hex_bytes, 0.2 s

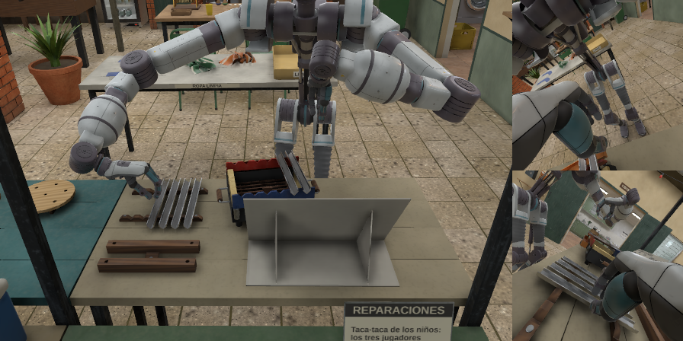R -378 834 1239, 42 91 -1, 91 -42 -1, 10, tips 21 43 153, 30 74 154, 6 74 155. L 205 605 1373, 2 100 -1, 12 -1 -99, 35, tips 21 -30 153, 30 -86 155, 5 -86 155. Base. Camera 892, -1 52 86, 100 2 0

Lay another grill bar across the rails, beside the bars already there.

8047FB80E809804807EA5800800800800800800800800800800800800800800800B46800800800800800800800800800800800800
